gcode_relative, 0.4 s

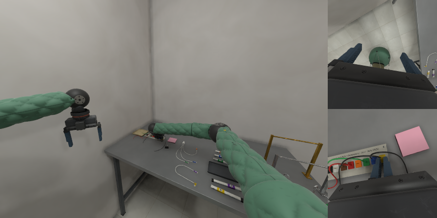R 1014 -425 34, 38 -53 -76, -80 -60 2, 8. L 732 101 295, 0 0 -100, 0 -100 0, 110. Camera 143 -39 587, 87 -41 -26, -43 -90 0

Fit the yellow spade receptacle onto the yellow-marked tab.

T1 G91 G1 X1.3 Y0.4 Z10.2 A0.0 B0.0 C0.0 S0.0
T2 G91 G1 X1.2 Y-0.6 Z-0.8
